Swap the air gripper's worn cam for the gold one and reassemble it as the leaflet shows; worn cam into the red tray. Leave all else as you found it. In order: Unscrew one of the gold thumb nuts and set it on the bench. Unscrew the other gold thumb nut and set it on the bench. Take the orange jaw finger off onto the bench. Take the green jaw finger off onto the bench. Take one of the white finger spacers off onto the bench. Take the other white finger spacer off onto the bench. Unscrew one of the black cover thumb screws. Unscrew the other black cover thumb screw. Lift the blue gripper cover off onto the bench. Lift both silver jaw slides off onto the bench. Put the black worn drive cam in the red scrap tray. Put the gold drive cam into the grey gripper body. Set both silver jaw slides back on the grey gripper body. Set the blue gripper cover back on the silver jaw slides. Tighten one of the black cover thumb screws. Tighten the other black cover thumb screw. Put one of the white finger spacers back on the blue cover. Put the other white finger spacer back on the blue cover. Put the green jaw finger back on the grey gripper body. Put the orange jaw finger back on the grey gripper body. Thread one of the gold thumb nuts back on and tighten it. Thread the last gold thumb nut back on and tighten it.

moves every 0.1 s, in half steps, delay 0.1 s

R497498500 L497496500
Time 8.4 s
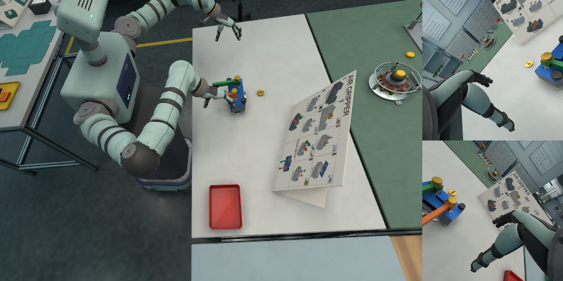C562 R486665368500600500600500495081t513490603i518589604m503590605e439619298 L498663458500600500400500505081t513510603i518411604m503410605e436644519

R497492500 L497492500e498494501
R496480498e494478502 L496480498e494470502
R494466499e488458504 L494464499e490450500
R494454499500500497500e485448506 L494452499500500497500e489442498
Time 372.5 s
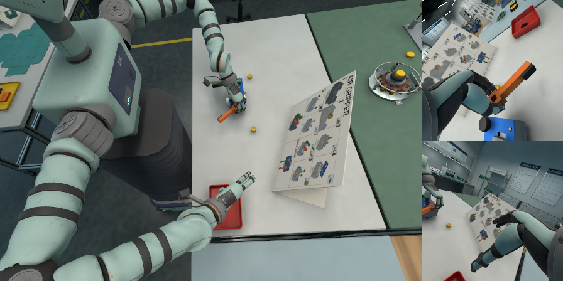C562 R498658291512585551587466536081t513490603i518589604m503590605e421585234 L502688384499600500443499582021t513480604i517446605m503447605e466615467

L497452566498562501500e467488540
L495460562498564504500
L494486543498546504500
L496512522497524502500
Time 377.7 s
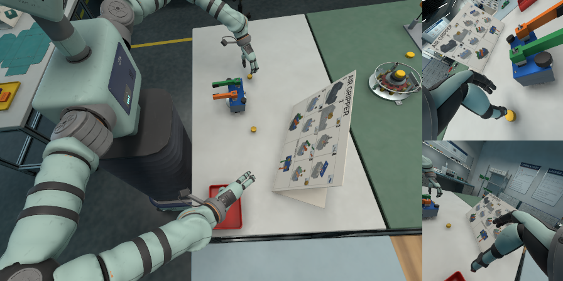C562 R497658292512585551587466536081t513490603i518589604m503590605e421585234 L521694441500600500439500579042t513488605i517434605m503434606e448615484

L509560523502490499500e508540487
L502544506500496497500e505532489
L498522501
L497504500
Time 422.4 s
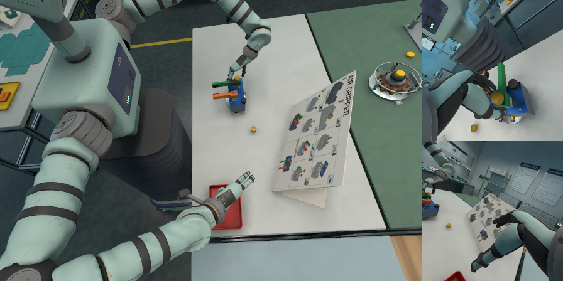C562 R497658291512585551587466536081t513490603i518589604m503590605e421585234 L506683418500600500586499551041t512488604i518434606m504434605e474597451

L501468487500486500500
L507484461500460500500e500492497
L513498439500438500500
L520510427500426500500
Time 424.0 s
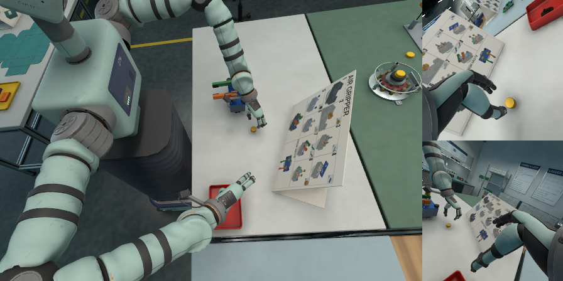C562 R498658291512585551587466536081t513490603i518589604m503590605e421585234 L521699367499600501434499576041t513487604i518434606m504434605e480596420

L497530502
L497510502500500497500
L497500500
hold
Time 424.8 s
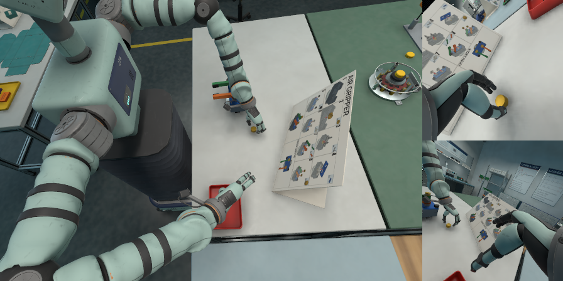C562 R498658291512585551587466536081t513490603i518589604m503590605e421585234 L521707367500600501433500574039t513486604i518436606m504435605e480604420

L497514502t500496500i500506500m500505500
L497506500t500496500i500506500m500505500
Lt500496500i500506500m500505500
Lt500496500i500507500m500505500
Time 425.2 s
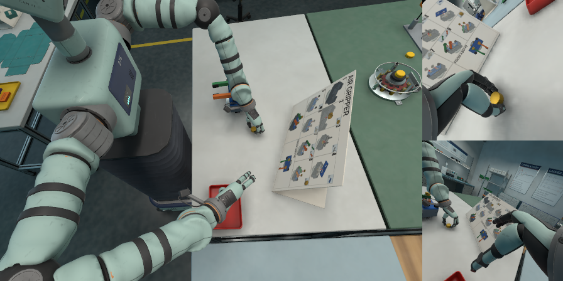C562 R498658291512585551587466536081t513490603i518589604m503590605e421585234 L521711367500600501433500574026t513481604i518444606m504442605e480608420

Lt500499500i500503500m500505500
Lt500501500i500501499m500505500
Lm500505500
Lt500496500i500505499m500500499
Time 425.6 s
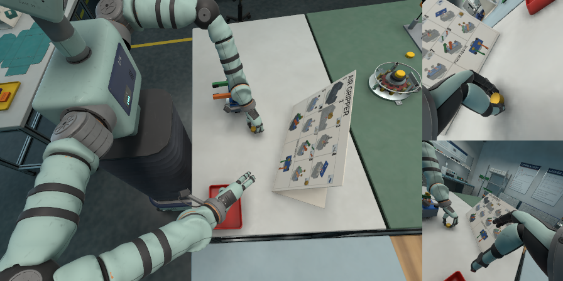C562 R498658291512585551587466536081t513490603i518589604m503590605e421585234 L521711367500600501433500574022t513481605i518447606m504447606e480608420

L497494502t501491499i500507499m500500499
L497480502t501489498i500507498m500501499
L500460503i499507498m500503499
L497440502i499508498
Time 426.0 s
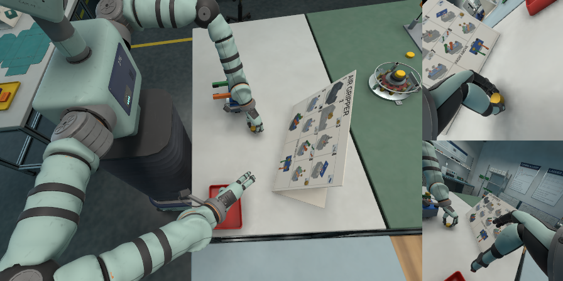C562 R498658291512585551587466536081t513490603i518589604m503590605e421585234 L521709367500600501433500574020t513480605i518448606m504447605e480606420

L495428506500498500500
L485428523500492500500t500490498
L474434543498486501500t500489497i500509497m500503499
L464444560498480501500t501488497
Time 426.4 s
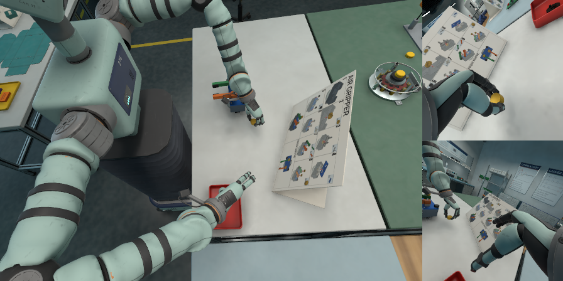C562 R498658291512585551587466536081t513490603i518589604m503590605e421585234 L519695369501600501431500572020t513480605i518448606m504448605e479592422

L456456573500474500500t501487497i499510497m500504499e482442540
L453462580501472502500e479450549
L452464581501472502500e475462572
L454466577500472500500e473480586
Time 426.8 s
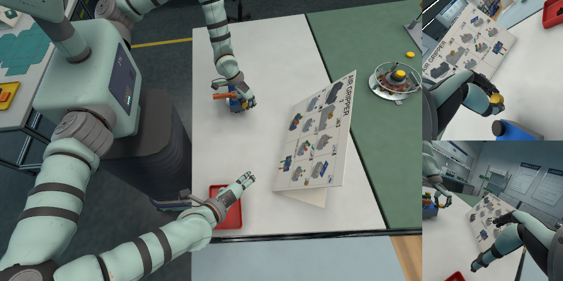C562 R498658291512585551587466536081t513490603i518589604m503590605e421585234 L511685384501600500419501558019t512480604i518449606m503448605e475579433

L457472570501474502500e470492585
L468486552501482502500e478504562
L480500531501490502500e489512537
L490502514500494500500e498510514
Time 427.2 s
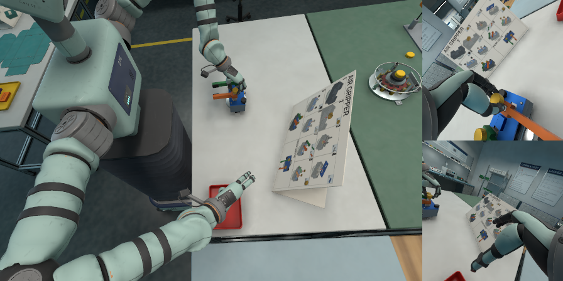C562 R497658292512585551587466536081t513490603i518589604m503590605e421585234 L502679398501600500410501543019t512480604i517449606m503448605e469577451

L495500503500498500500e500504503
Le500500500
hold
hold
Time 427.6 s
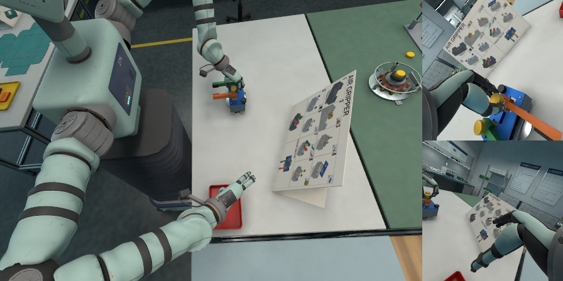C562 R498658291512585551587466536081t513490603i518589604m503590605e421585234 L501680400500600500409500540019t512480604i517449606m503448605e469578453

hold
hold
L498498504
L499500506
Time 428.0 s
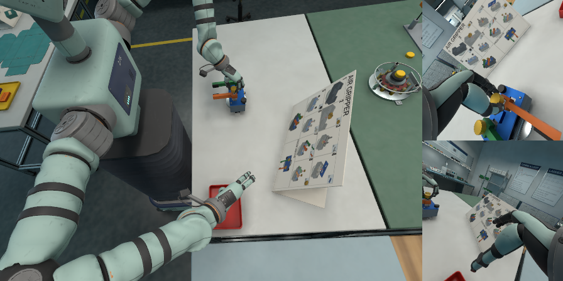C562 R497658291512585551587466536081t513490603i518589604m503590605e421585234 L501680400500600500409500540019t512480604i517449606m503448605e469578453

hold
hold
hold
L500496497496500501500
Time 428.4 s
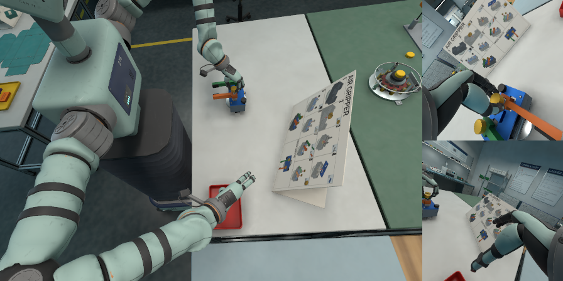C562 R498658291512585551587466536081t513490603i518589604m503590605e421585234 L501680400500600500409500540019t512480604i517449606m503448605e469578453

L502494496493500500500
Le496508515
hold
hold
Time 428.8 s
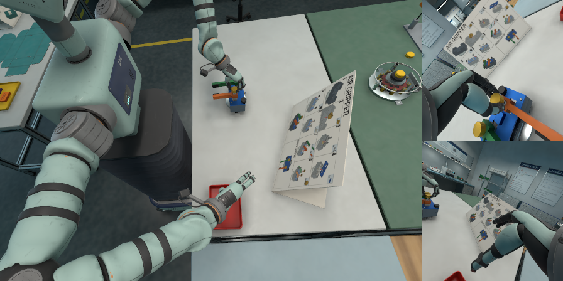C562 R498658291512585551587466536081t513490603i518589604m503590605e421585234 L502680399500600497409501540019t512480604i517449606m503448605e468579455

hold
hold
Lt502488497i500510496m500503499
L497498500
hold
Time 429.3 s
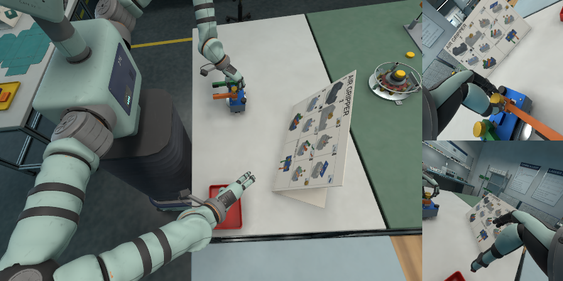C562 R498658291512585551587466536081t513490603i518589604m503590605e421585234 L502680399500600497409501540019t512480604i518449606m503448605e468579456

L497496500
hold
hold
hold
L497500502500500497500
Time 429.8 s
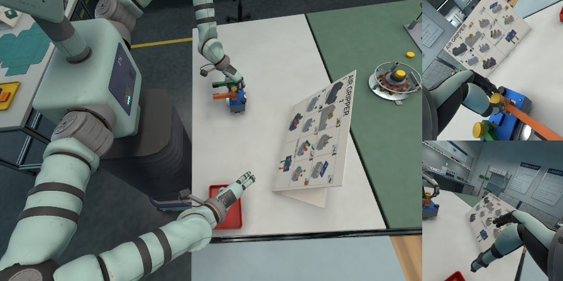C562 R498658291512585551587466536081t513490603i518589604m503590605e421585234 L502680399500600497409501540019t512480604i518449606m503448605e468579455

L498502504e499516513
L498504504e499520516
L497504502e499516513
L498502501499500498500e501510504
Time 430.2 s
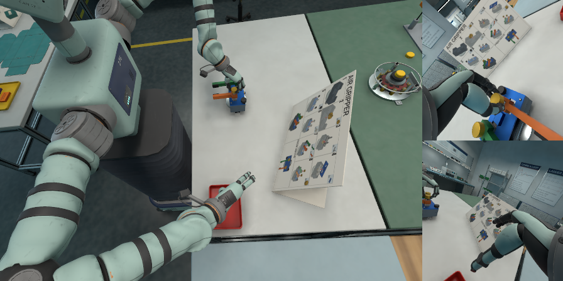C562 R498658291512585551587466536081t513490603i518589604m503590605e421585234 L502681399501600498409502540019t512480604i518449606m503448605e468582457

Le502504499
hold
hold
L498500501500500503500
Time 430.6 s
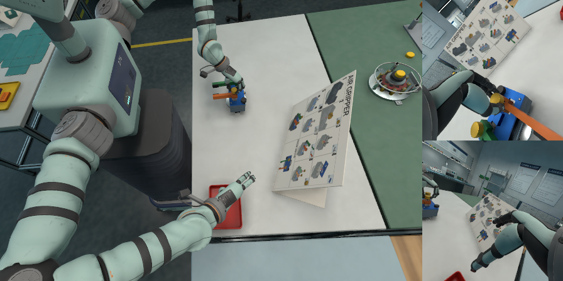C562 R498658291512585551587466536081t513490603i518589604m503590605e421585234 L502681399502600497409503540019t512480604i518450606m503449605e468583458

L498504501500506503500
L498502501500532503500
L497500500498560501500
L496498501500576500500
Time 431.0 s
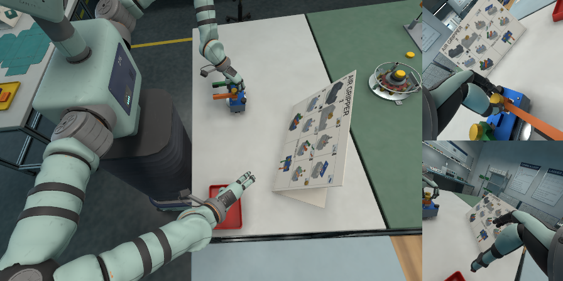C562 R498658291512585551587466536081t513490603i518589604m503590605e421585234 L502682399499600497413501550019t512480604i518450605m503449605e468583458

L496498501500578500500
L497498502500550500500
L497498502500518500500
hold
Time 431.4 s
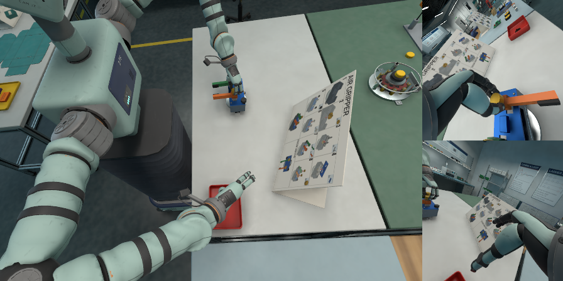C562 R498658291512585551587466536081t513490603i518589604m503590605e421585234 L502682399498600498449501586019t513480604i518450605m503449605e467582460

hold
Lt501490498i499507497m501502499
Lt500497500i500503500m500501500
Lt500501500i500499500m500499500
Lt500501500i500499500m500499500
Lt500502500i500498500m500498500
Lt500502500i500498500m500497500
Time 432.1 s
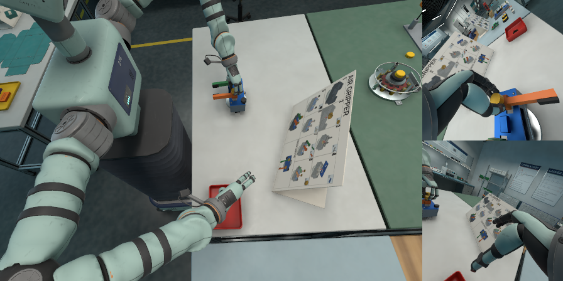C562 R498658291512585551587466536081t513490603i518589604m503590605e421585234 L501682399498600498450501586022t513482605i518448606m503447605e467582460

Lt500505500i500493500m500493500
Lt500508500i500487500m500488500
Lt500505500
Lt500501500
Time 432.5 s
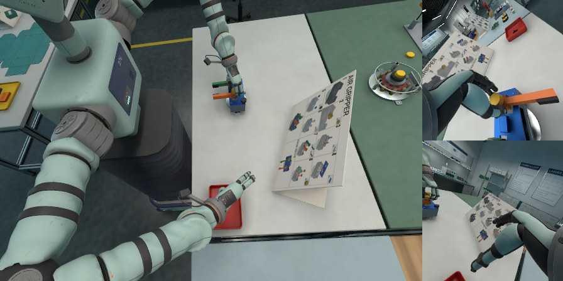C562 R498658291512585551587466536081t513490603i518589604m503590605e421585234 L501683399498600498450501586038t513488605i518438606m503438606e467582460

Lt500498500i499498500
hold
L499498498
L504494492503500498500
L512490489505500497500
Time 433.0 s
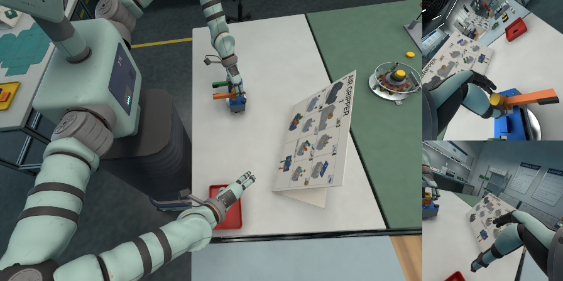C562 R498658291512585551587466536081t513490603i518589604m503590605e421585234 L501683399498600498450501586040t513487605i518434606m503434606e467582459

L519492492
L520496498
L523496494
L522496487t498493500
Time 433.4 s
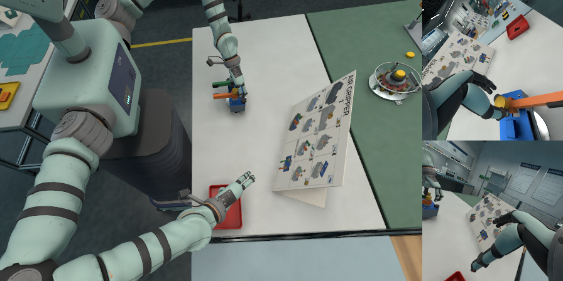C562 R497658291512585551587466536081t513490603i518589604m503590605e421585234 L505682397499600500450500586046t515493605i518434606m503434606e469581455

L515496477t498489499
L505498472t500488499
L493498473t502489499
L483496480t503494500
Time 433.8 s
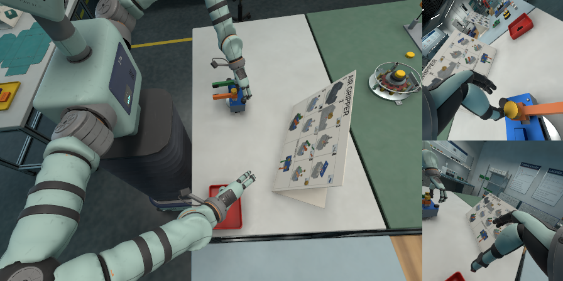C562 R498658292512585551587466536081t513490603i518589604m503590605e421585234 L509682393500600500450500587040t510487604i518434606m503434606e471581451

L477496489t502501501
L474496499t501504501
L477498509
L480498517t500504500
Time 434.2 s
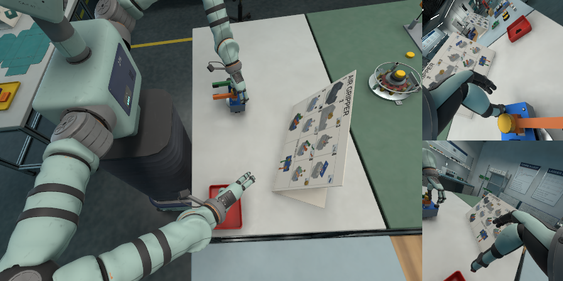C562 R497658291512585551587466536081t513490603i518589604m503590605e421585234 L505682390500600500450500586036t513483604i518434606m503434606e471581450

L483500524t500507500
L491500529t499508500
L500500532t497510501
L510498527t496509500
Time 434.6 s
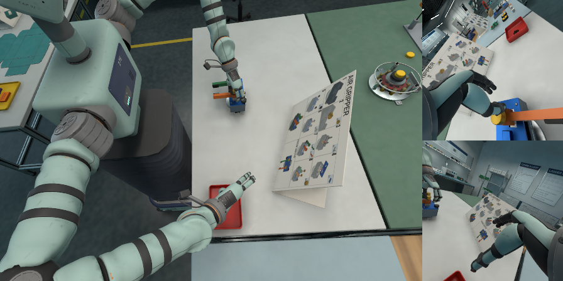C562 R497658291512585551587466536081t513490603i518589604m503590605e421585234 L502682393500600500450500586036t515483604i518434606m503434606e469581454

L520498518
L526498509t494503500
L524498495t495498500
L521498485t496495500
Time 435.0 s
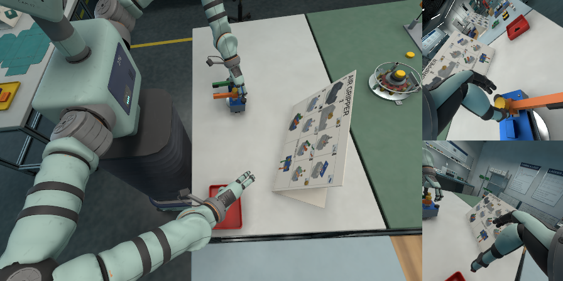C562 R497658292512585551587466536081t513490603i518589604m503590605e421585234 L505682397500600500450500586048t514495604i518434606m503434606e469581455

L512498479t499494500
L503496476t501493500
L494496477t502494500
L484496482t504495500
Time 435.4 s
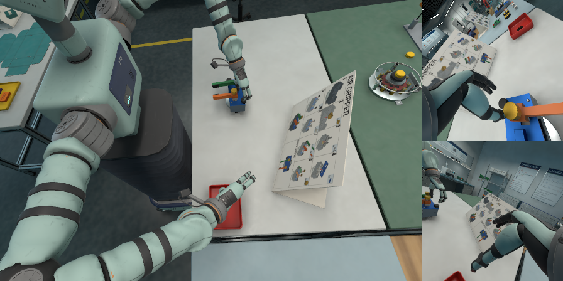C562 R498658291512585551587466536081t513490603i518589604m503590605e421585234 L509682393499600500450500586043t508490604i518434606m503434606e471581451

L477498489t505497500
L473498497t505499500
L474498509t504501500
L476498517t503503500
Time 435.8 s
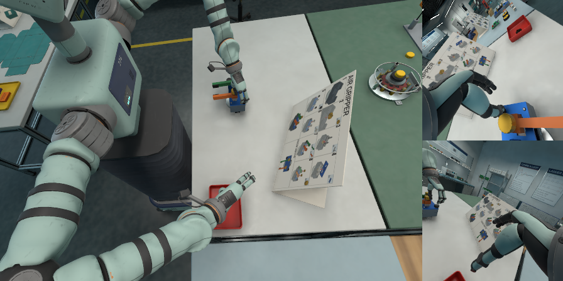C562 R498658291512585551587466536081t513490603i518589604m503590605e421585234 L505682390500600500450500586036t512483604i518434606m503434606e471581450

L483498524t502505501
L494498529t500507501
L502498528
L510500525t497505500
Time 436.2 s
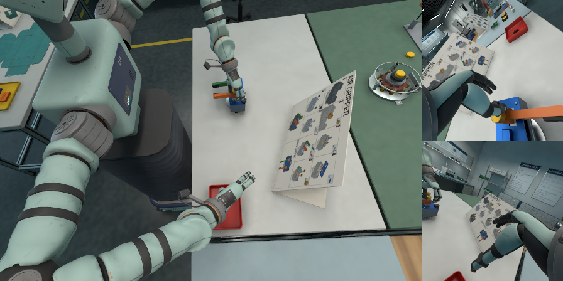C562 R497658291512585551587466536081t513490603i518589604m503590605e421585234 L502682394500600500450500586037t516484604i518434606m503434606e469581455

L519498516t495504500
L525498507t493502500
L527498496t492498500
L524498488
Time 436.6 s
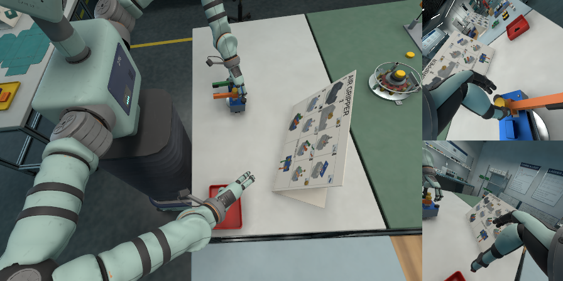C562 R497658291512585551587466536081t513490603i518589604m503590605e421585234 L505682397499600500449500586048t517494605i518434606m503434606e469581455

L517498478t495489500
L505498472t498490499
L493496476t501492499
L484496482
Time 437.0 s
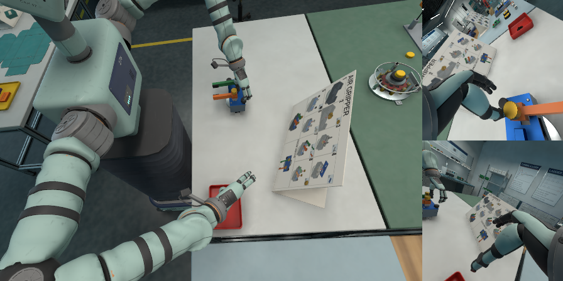C562 R498658291512585551587466536081t513490603i518589604m503590605e421585234 L509682393499600500450500586041t508488604i518434606m503434606e471582451

L477496489t503499500
L474496499t503502501
L477498509t503504501
L477500516t504506501
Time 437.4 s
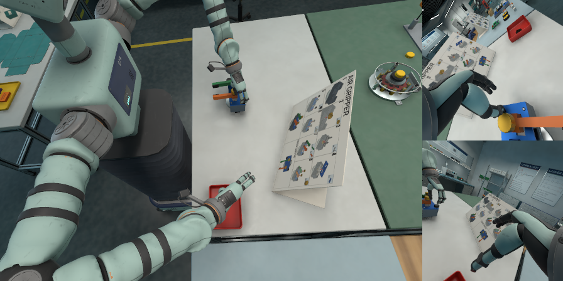C562 R497658291512585551587466536081t513490603i518589604m503590605e421585234 L505682390500600500450500586035t510482604i518434606m503434606e471581450

L481500526t503509501
L489500530t501510501
L502500530t499510501
L511498526t498506500
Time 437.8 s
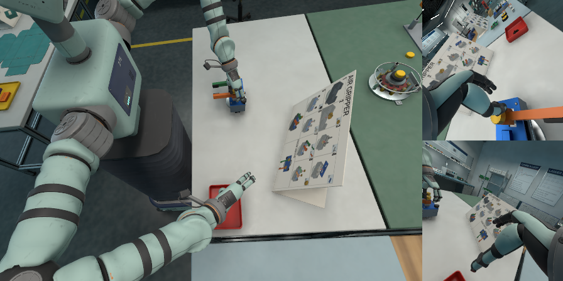C562 R497658291512585551587466536081t513490603i518589604m503590605e421585234 L502682394500600500450500586039t516485605i518434606m503434606e469581455

L519498516t496503500
L523498505t496500500
L523498494t496497500
L518496484t496494500
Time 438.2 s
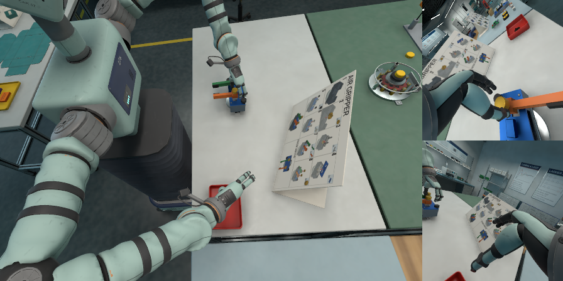C562 R497658292512585551587466536081t513490603i518589604m503590605e421585234 L505682397500600500450500586048t515495605i518434606m503434606e469581455

L514496478t497490500
L506498474t499489499
L494498475t502489499
L483496480t503492499
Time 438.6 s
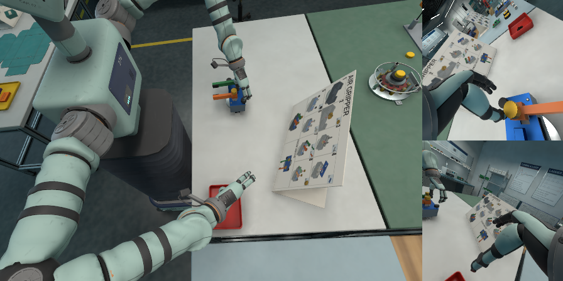C562 R498658292512585551587466536081t513490603i518589604m503590605e421585234 L509682393499600500450500586043t509490604i518434606m503434606e471582451

L476496487t504496500
L473496497t503499500
L474498509t502502501
L478498518t501504501
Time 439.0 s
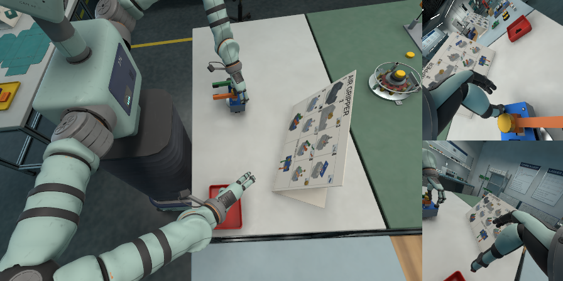C562 R497658291512585551587466536081t513490603i518589604m503590605e421585234 L505682390500600500450500586035t512482604i518434606m503434606e471581450

L487498524t501506501
L492500527t500508501
L501500529t498510501
L507500527t496508500
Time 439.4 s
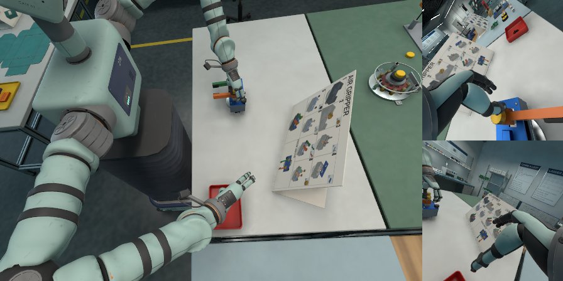C562 R497658291512585551587466536081t513490603i518589604m503590605e421585234 L502682394500600500450500586036t516483604i518434606m503434606e469581455

L502500528t494506500
L494502526
L492502516t497499500
Lt500497500
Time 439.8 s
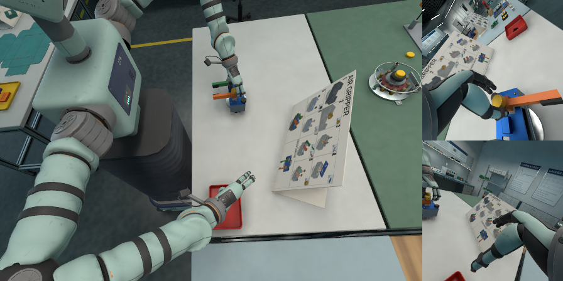C562 R498658292512585551587466536081t513490603i518589604m503590605e421585234 L502683399500600500450500586044t512491605i518434606m503434606e467582459

L496496501t501496500
hold
hold
hold
